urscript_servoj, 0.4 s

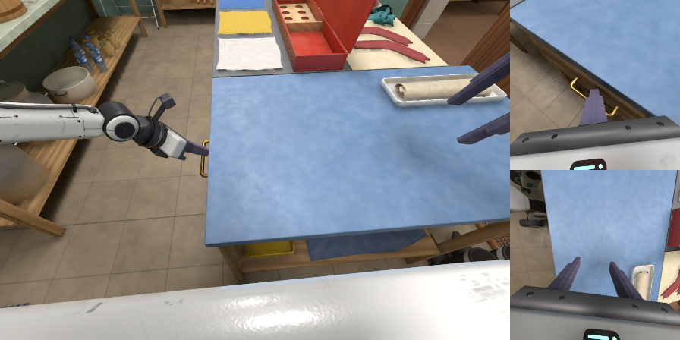R joints 112 87 -88 117 97 -97 -49, 393 -403 992, 25 5 -97, 95 -18 24, 71. L joints 93 40 -123 94 92 -24 7, 556 113 752, 34 -47 -82, -72 -69 10, 0. Torso joints 292. Base. Head -5 56. Camera 140 -5 1249, 56 -5 -83, -9 -100 0
servoj([1.9501, 1.5197, -1.5283, 2.0481, 1.6945, -1.6907, -0.8519]) # right
rq_move(114) # right
servoj([1.6239, 0.6923, -2.1477, 1.6350, 1.6069, -0.4137, 0.1250]) # left
rq_move(255) # left
set_torso([0.292])
set_base([0.000, 0.000, 0.0000])
set_head([-0.0874, 0.9767])

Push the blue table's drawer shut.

servoj([1.9490, 1.5208, -1.5292, 2.0454, 1.6943, -1.6893, -0.8554]) # right
servoj([1.6167, 0.6684, -2.1427, 1.6313, 1.5991, -0.4017, 0.1429]) # left
set_base([0.000, 0.000, 0.0003])
